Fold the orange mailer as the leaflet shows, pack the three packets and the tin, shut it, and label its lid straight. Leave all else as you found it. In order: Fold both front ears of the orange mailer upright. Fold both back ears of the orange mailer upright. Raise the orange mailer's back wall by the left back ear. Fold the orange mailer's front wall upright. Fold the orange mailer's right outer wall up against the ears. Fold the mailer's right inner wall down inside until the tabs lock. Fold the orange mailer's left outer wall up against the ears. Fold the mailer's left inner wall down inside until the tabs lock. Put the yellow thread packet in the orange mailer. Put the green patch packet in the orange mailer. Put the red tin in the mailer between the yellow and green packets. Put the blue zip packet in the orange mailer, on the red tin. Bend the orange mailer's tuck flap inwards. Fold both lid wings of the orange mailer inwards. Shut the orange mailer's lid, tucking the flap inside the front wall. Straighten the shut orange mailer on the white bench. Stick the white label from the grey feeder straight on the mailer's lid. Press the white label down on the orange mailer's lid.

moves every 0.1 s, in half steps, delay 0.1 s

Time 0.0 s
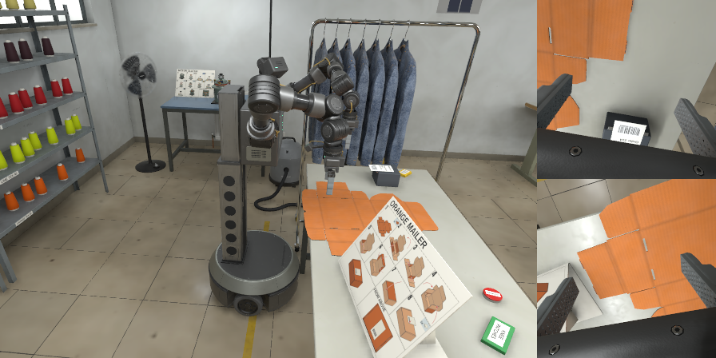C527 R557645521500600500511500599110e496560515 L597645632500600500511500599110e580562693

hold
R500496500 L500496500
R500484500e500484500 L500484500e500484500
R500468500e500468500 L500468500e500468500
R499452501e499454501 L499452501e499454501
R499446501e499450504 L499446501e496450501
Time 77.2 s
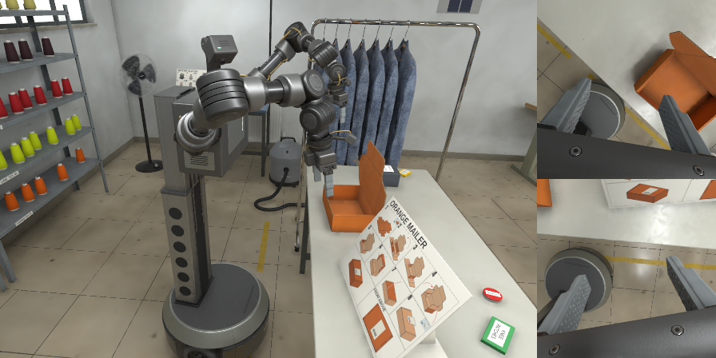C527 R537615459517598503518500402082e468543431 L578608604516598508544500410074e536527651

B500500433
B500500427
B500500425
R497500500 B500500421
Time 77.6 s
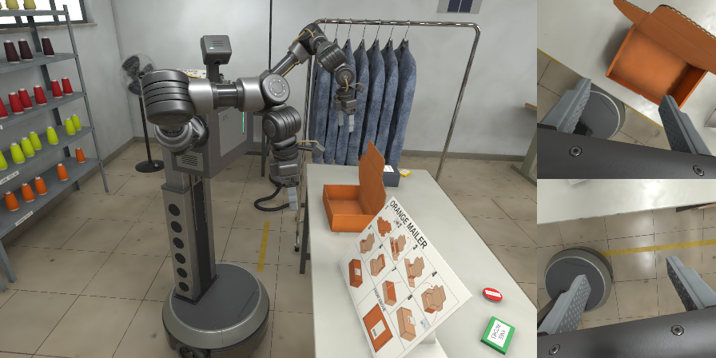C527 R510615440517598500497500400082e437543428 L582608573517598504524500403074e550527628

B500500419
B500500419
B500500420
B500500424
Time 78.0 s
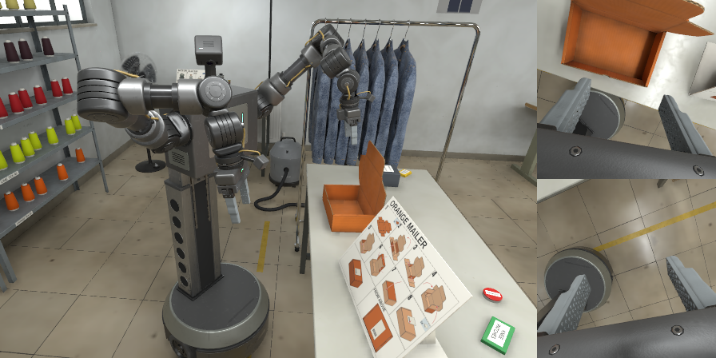C527 R475615426517598495473500404082e402543432 L577608537517598500499500400074e560527598

B500500428
B500500433
B500500438
B500500444
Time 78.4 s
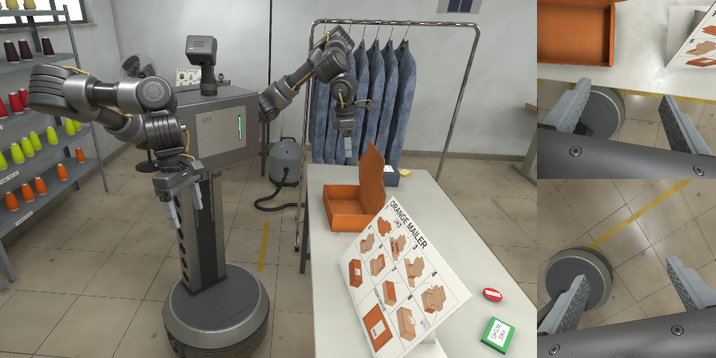C527 R444615422516598492453500412082e373543442 L567608509517598497479500402074e563527572

B500500453
R503500500 B500500462
L503500503 B500500471
R504498501 B500500481
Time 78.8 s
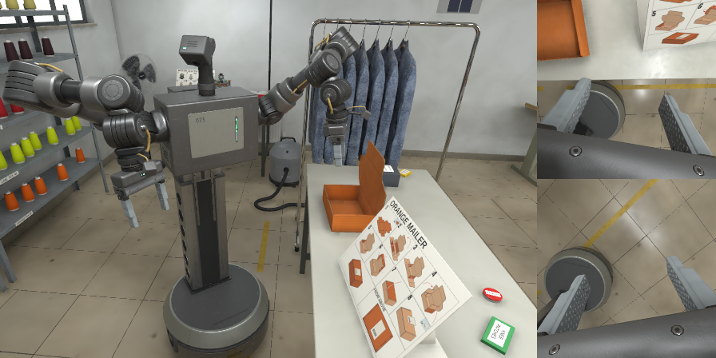C527 R426615422515598490443500418082e358543451 L558608494517598495467500406074e562527557

B500500491
R504498501 L503500503 B504500502
R503500500 B513500515
B524500529
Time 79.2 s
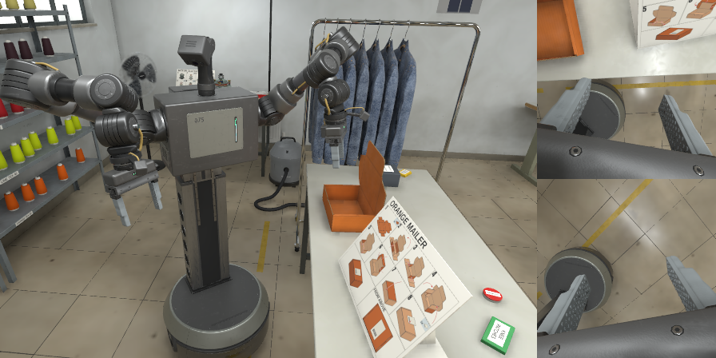C527 R425615422515598490442500418082e357543451 L558607493517598494466500406074e562527555

R507504493 L507506496 B535501541
R510504493 B546502553
R510502496 L509506497 B554503561
B560503567
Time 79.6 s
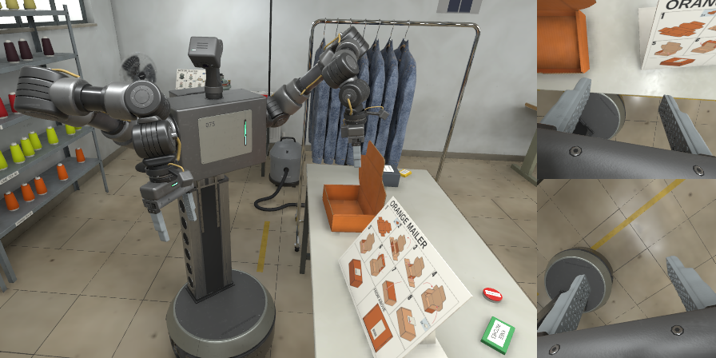C527 R461615404516598493456500410082e390543423 L580608496517598497481500402074e575527559

R504500501 B563504571
L503500503 B564504573
B564504571
B563504568
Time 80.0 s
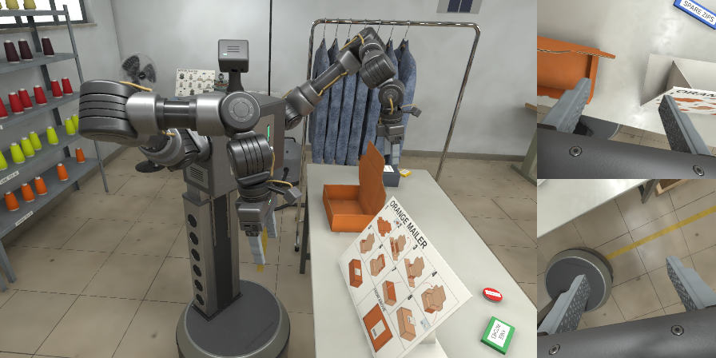C527 R513615391517598496476500403082e439543394 L610608506517598501503500400074e590527567

R500498503 B558504564
B550503555
B541502545
L491494503 B530501533
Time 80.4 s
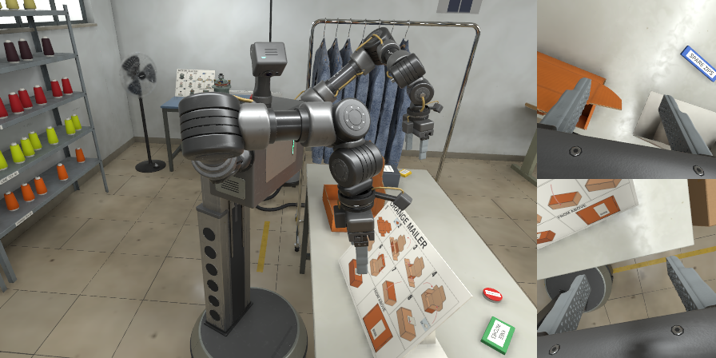C527 R557616388517599499494500400082e483543378 L632608519517599504520500402074e602527575

R489496503 B519501521
R489496500 B508501509
R490498498 L493496498
hold
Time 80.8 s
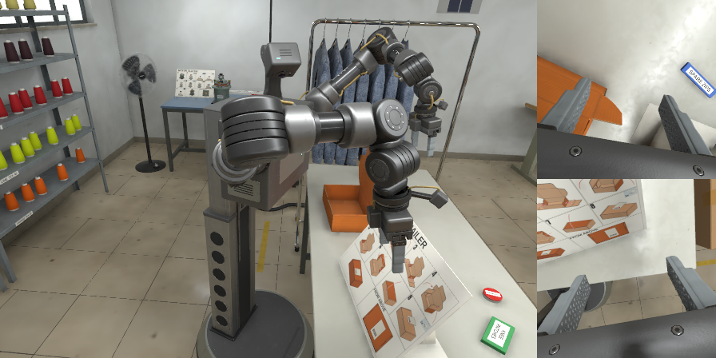C527 R566615389517599500498500400082e493543376 L636608522517599504524500403074e604527577

hold
R503500500 L503502500
hold
hold
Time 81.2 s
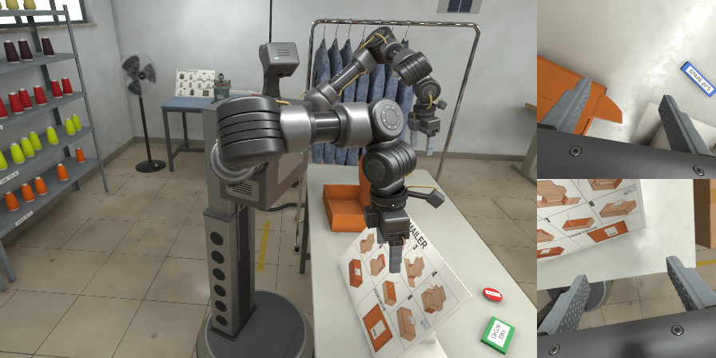C527 R565615389517598500497500400082e492543376 L636608522517598504524500403074e604527577

hold
hold
L525524540501496499500 B500500500
L554550578501492499500
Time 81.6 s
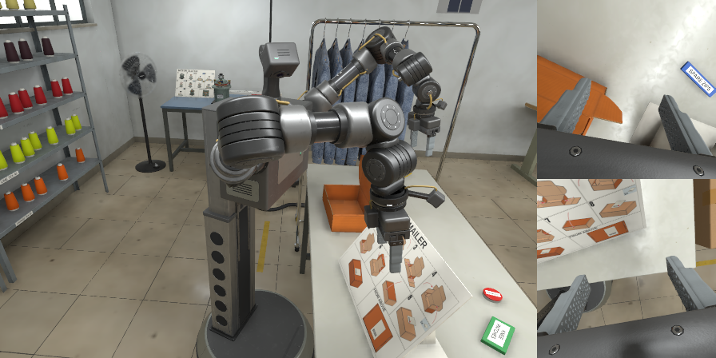C527 R565615388518598500497500400082e493543376 L637609524518598505525501403074e605528578

L571568604501488499500
L572568608501488496500e525546568
L571566607503488494500e519544565
L567564603503488494500e518548561
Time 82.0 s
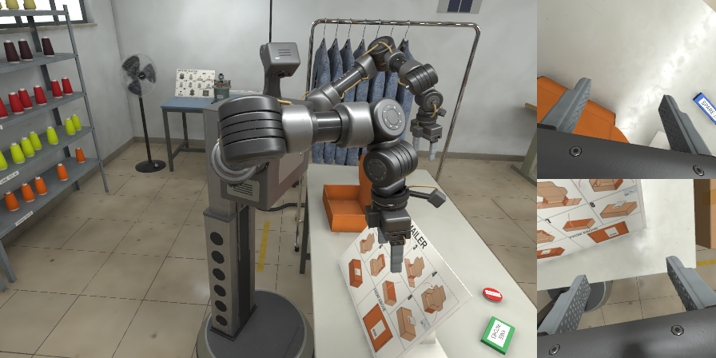C527 R565615389517598500498500400082e493543376 L651622545519598507532501405074e610537592

L567562600501488496500e518552558
L568564601501490496500e520566561
L572566606501490496500e519568557
L571568607503488494500e518574553
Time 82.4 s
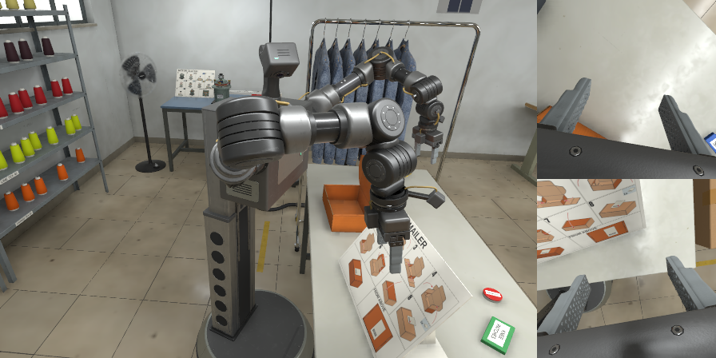C527 R565615388517598500497500400082e492543376 L662633562520598510538501408074e613546600

L571564604503488494500e515570547
L568562601503488494500e514572540
L568562601503488494500e512570533
L567564603503488494500e511572528
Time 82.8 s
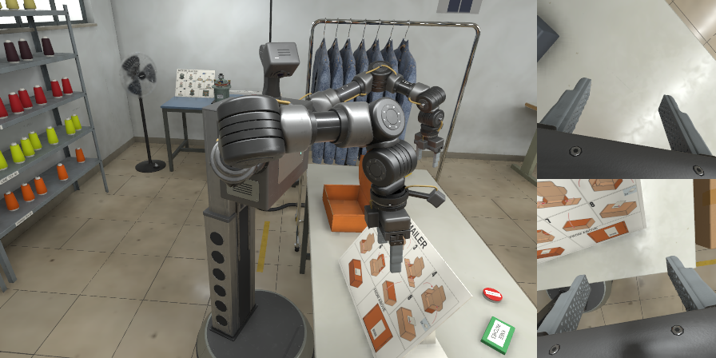C527 R565615389517598500497500400082e492543376 L678648586521597514547502412074e617564611

L561562605501490496500e507568527
L550562611501490496500e502566528
L534560615503488494500e492564538
L520556618502488493500e487558544
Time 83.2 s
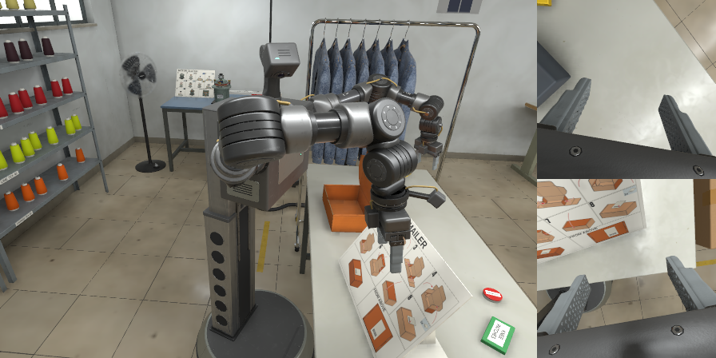C527 R565615389517598500497500400082e492543376 L687659605522596516553502415074e618574615

L507554625502488493500e478560552
L498554627502490493500e474560553
L493554630502490493500
L493554630503488494500
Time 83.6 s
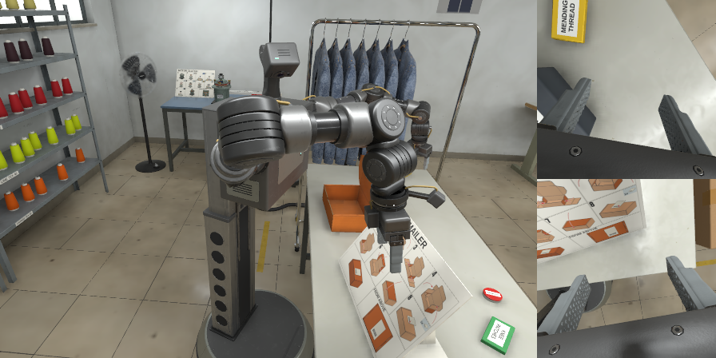C527 R565615389517598500497500400082e492543376 L688670629524595519559501419074e614586624

L494552629503488494500
L493548619501490496500
L495530581501494496500
L498512533
